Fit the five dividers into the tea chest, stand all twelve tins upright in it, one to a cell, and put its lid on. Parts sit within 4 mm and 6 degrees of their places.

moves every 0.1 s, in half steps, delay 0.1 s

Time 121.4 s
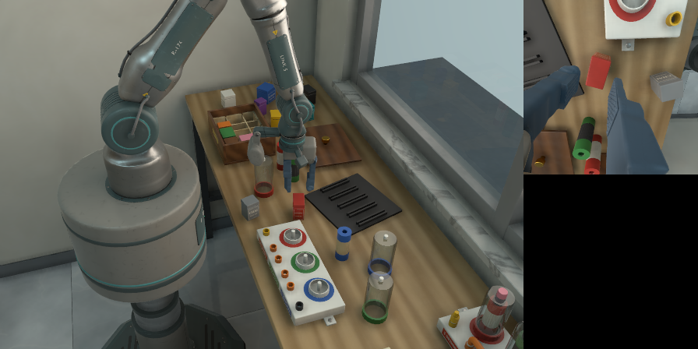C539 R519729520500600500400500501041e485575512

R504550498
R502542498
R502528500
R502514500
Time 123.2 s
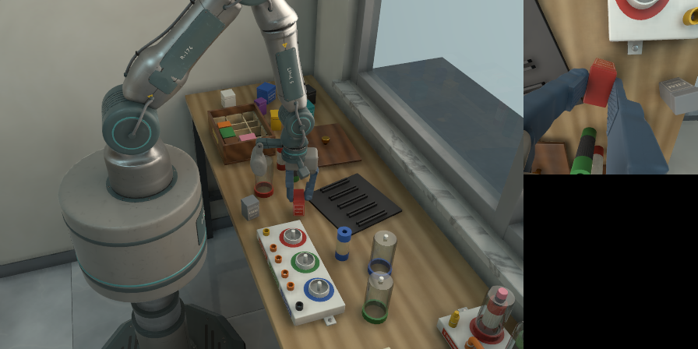C539 R521734520500600500400500501030e490580513

R486374526500484500500
R478384546500472500500
R466414575500456502500
R458446597500444502500
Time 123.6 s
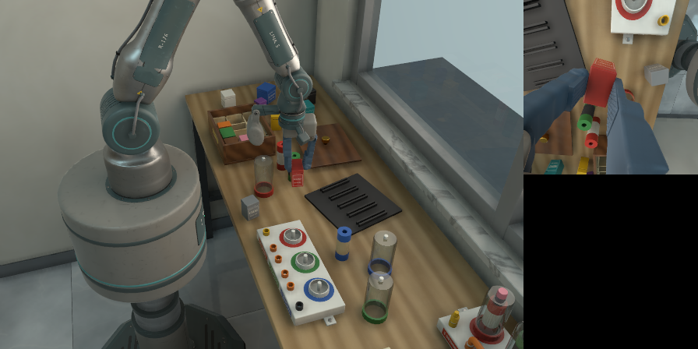C539 R518708527501600500401501487030e466563511

R451476609500436502500
R450490613502432501500
R448498613502432501500
R449500613502432501500
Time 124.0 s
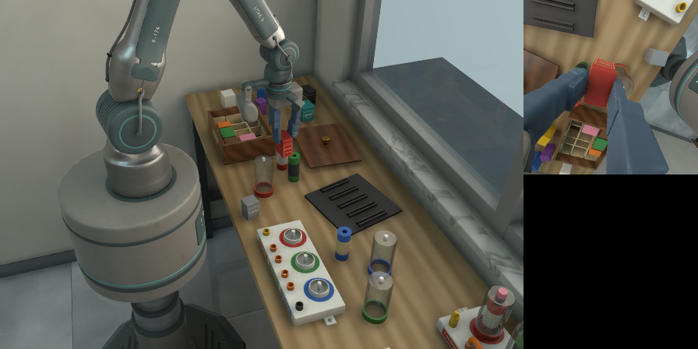C539 R509703546501600499413500451030e460563517

R449500613502432501500
R448500614503432503500
R448500614504434502500
R449500613503434501500
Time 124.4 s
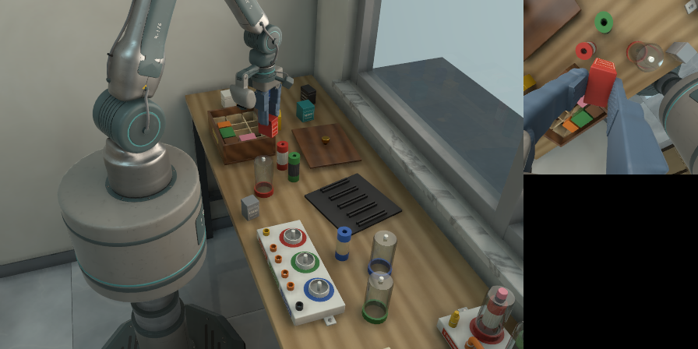C539 R498703571501600499449500414030e456565530

R449500613503432501500
R448500613501432502500
R449500613502432501500
R449504610502434502500
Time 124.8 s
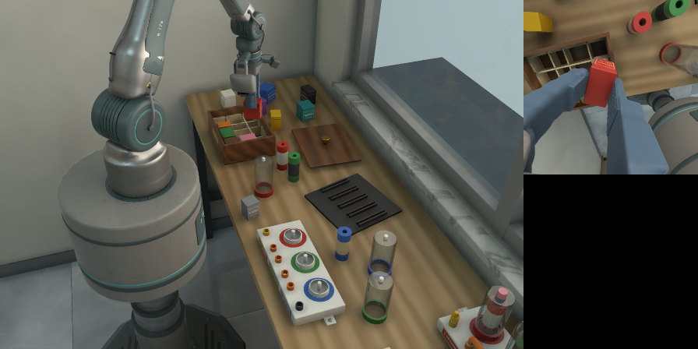C539 R488703594501600499492499400030e453569542

R454534597502442500500
R463564579502454500500
R477576547502472500500
R489564518
